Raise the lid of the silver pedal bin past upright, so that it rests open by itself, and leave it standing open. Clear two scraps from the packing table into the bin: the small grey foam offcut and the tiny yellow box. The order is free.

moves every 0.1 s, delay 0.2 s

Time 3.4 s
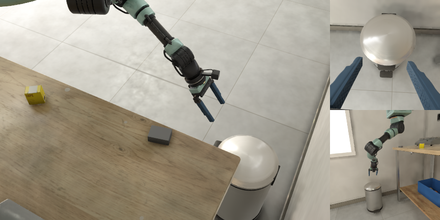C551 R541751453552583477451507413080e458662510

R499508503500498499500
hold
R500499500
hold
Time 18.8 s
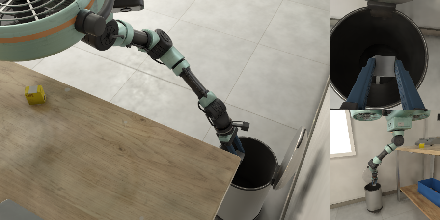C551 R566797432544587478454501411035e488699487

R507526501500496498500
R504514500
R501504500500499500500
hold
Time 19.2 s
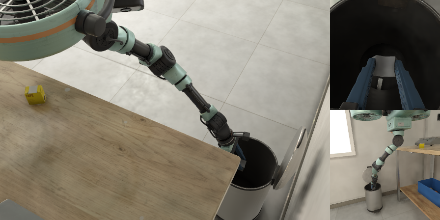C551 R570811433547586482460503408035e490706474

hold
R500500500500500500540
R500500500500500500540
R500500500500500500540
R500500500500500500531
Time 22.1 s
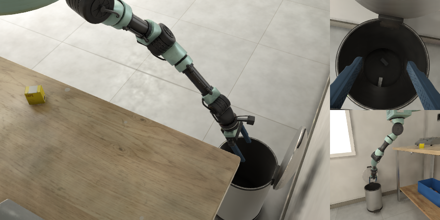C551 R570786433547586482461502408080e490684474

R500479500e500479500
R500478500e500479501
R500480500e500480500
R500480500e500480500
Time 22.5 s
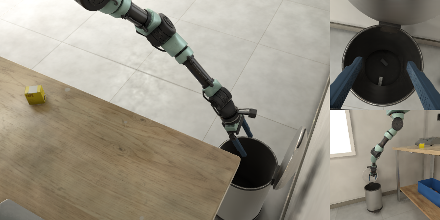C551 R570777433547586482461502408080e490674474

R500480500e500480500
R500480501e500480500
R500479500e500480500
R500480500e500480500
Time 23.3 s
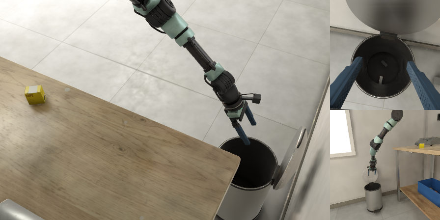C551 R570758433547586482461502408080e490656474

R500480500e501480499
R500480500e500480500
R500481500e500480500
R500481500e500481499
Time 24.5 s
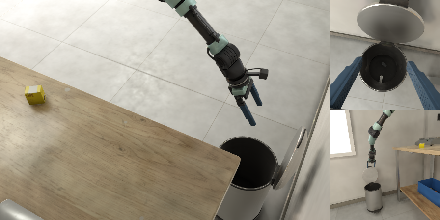C551 R570731434547586482461502408080e490628474

R500479501e501479500
R500479501e500479500
R500481500e501479498
R500484500e502480496
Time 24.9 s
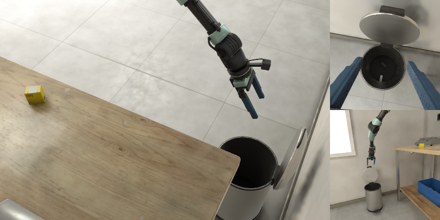C551 R570721434547586482461502408080e490619474

R500486500e501483495
R500489499e500488497
R500492499e501492500
Re500496501
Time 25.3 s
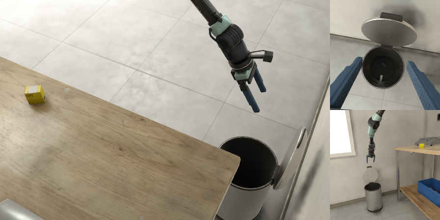C551 R570714433547586482461502408080e491610472

R501498501
hold
hold
hold
R495487500503499502500
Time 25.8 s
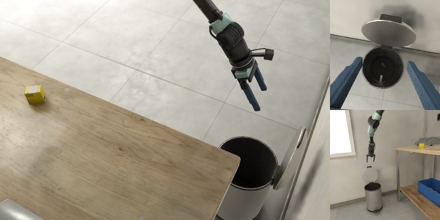C551 R570713433547586482460502408080e491608472

R490472499507499503500
R485461496509500504500
R479456493510500505500
R475457489511500504500
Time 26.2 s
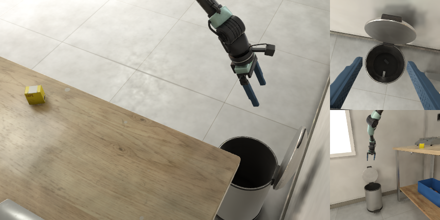C551 R567705433545589488461507408080e489607477

R472460484510500504500
R468463480509502504500
R465466478509503503500e506496497
R463469476508503502500e506500493
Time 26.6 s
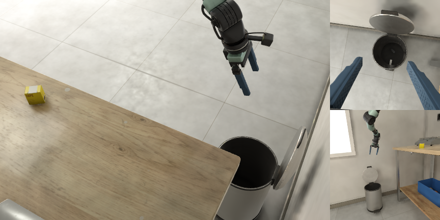C551 R556686427539592502460519410080e489602484

R461472475507504502500e508501490
R460476476507505501500e508502488
R458478476506505501500e506504486
R455481477504506501500e505506485
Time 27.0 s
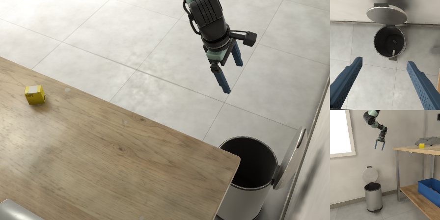C551 R539672417538592511455528416080e492601482

R454483479503507500500e504506484
R454484480503507500500e502508483
R452486481502507500500e500509481
R451488484501508500500e499510482
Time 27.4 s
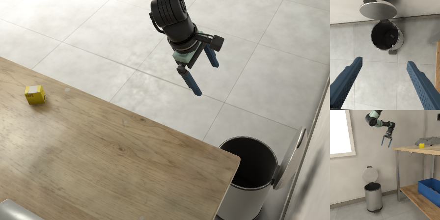C551 R519663407539591512446533422080e494603476

R450490486500509500500e498511482
R452492489500509500500e497509482
R454493491499509500500e510498477
R452493492498509501500e530482464
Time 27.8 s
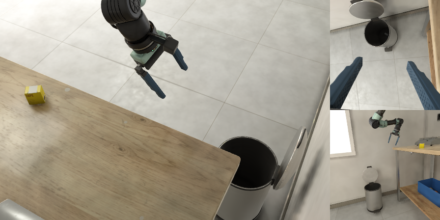C551 R497658400541591508437534430080e494607467

R449494494498510501500e536474447
R447495496497510501500e526477437
R447495499496510502500e513480432
R446495501496511503500e500484429
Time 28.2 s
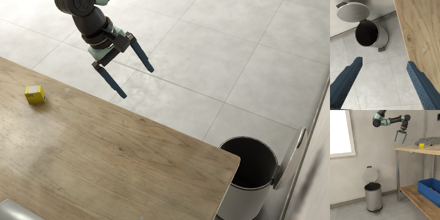C551 R475655397542591499427532440080e504602451

R446496502495512503500e485487427
R446497504494512503500e472490428
R445497505493511504500e460493432
R445498506492512505500e449495439
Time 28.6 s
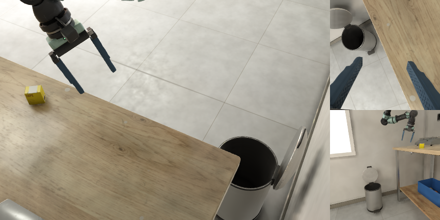C551 R451653398537591485417526451080e504595419

R445499507492513506500e441494447
R447500506491512507500e441497461
R451502503489511508500e446500474
R463504499489510507500e458497482
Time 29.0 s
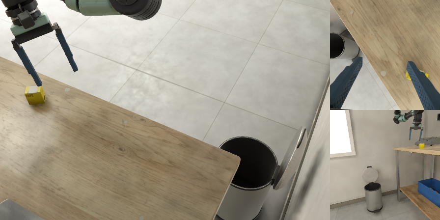C551 R427652400526591467407514465080e482592392

R477505496492507506500e472491486
R489503495495503504500e486491491
R496501498e496496496
hold
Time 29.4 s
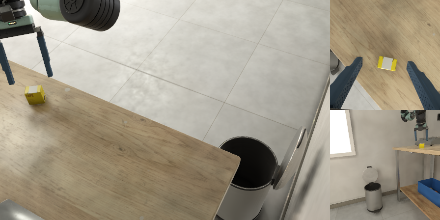C551 R413654399513587452403501476080e462591382

hold
R501508498500502500500
R500516497500504500500
R500521496500505500500
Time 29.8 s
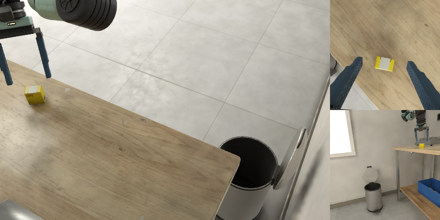C551 R412655399512586451403500476080e461590382

R499523496500506500500
R499520497500505500500
R500516497500504500500
R500509498
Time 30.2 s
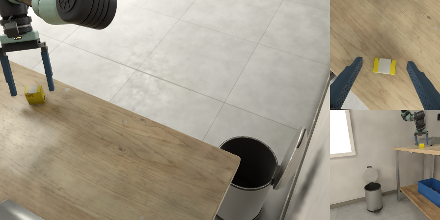C551 R412664397508586450401500484080e461589381

hold
hold
R500500500501500500460
R500500500501500500460
R500500500500500500462
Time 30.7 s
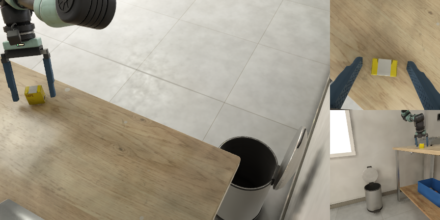C551 R412667397507586450401500487080e461589381

hold
hold
hold
R501498500
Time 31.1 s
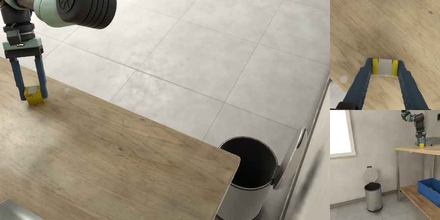C551 R412667397507586450401500487040e461589381

R502486500
R503475501
R506472501
R508475501
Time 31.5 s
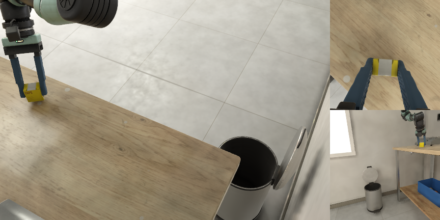C551 R413663397507586450401500487040e462588380

R506486501
hold
R500500500
hold
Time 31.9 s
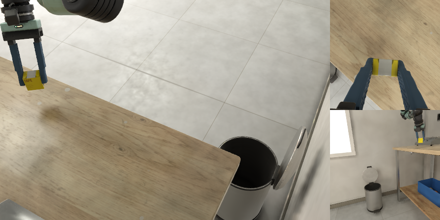C551 R415655397507586450401500487040e465584379

R501500500
R507498501501496498500
R515496501503492496500
R525496500504488495500e510490498
R534496498505484494500e510477493
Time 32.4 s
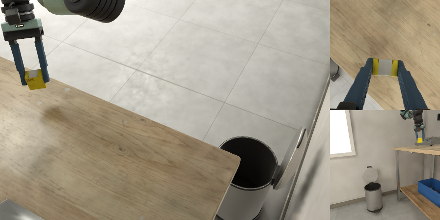C551 R417654398511587452402503483040e466584380

R541496497505483493500e519474496
R545497496504483494500e531478504
R548500496504483495500
R551502497504482496500
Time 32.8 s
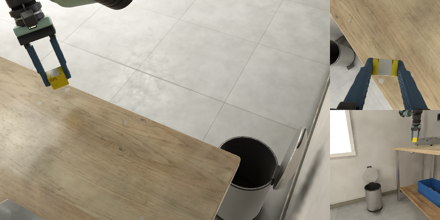C551 R433652397529588463409513461040e472576378

R553503499503482497500
R554504500503483497500e546479530
R554505501503483497500e543480534
R554507504502484498500
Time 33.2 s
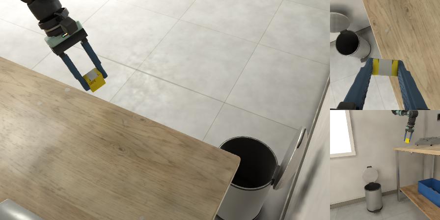C551 R456653396542588477424521439040e492567386

R553509506501485499500
R552510507501485499500e530486542
R552511509501485499500e529499553
R551513511501486499500e527507561
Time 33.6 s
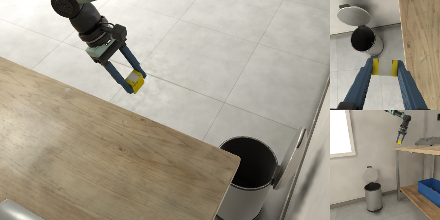C551 R481657398548587491442524422040e509557402

R550514512500487499500e521513565
R549515514499487499500e513516564
R548517515499487500500e506518562
R548518516499488499500e500520558
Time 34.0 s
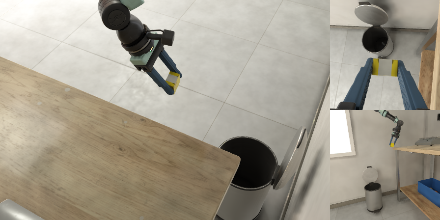C551 R503663403550587503460526412040e520559428

R546519518498489499500e494522552
R545521519497490499500e490522544
R544523520497490499500e489519536
R542524520497491499500e486522531
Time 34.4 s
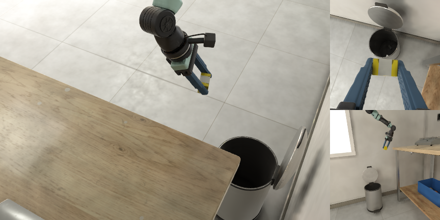C551 R525672411549587510477524406040e521568454

R541525520497492499500e484525527
R540527521497493499500e484524520
R539529521496494499500e484524515
R537531521495494498500e483526511
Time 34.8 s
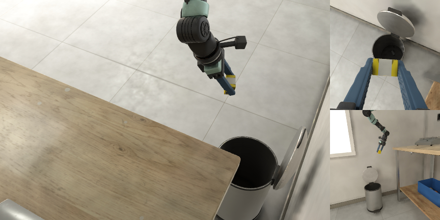C551 R544683420548587514491520402040e515578468

R535533520495495498500e480530506
R533535518495497498500e483528498
R528537514494499497500e487524490
R524536509494501497500e485527486
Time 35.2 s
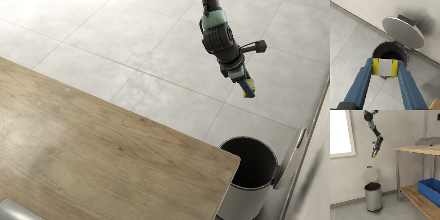C551 R560698430549587512500514401040e507590473

R517531504495502497500e486524484
R510525501496502498500e491517484
R505513499497502499500e496508490
hold
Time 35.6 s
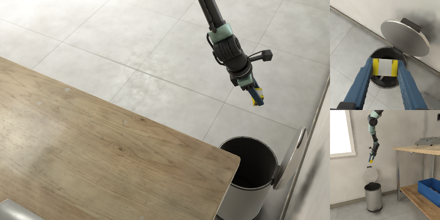C551 R570713434552585505499506400040e501601467

R500500499
hold
hold
R500502500
R500505500e500505500
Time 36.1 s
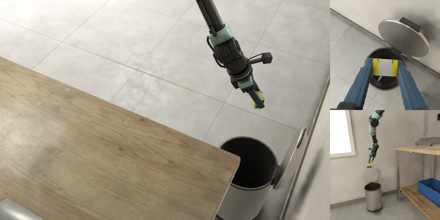C551 R570715434553585503498504400040e500603464

R499508499e500509502
R500511500e500511502
R500514500e500514501
R500517500e500517501
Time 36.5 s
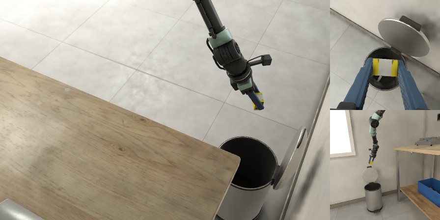C551 R570717434553585503498504400040e499606464

R500520500e500520500
R500522500e500522498
R500525499e499523495
R500524500e499522496
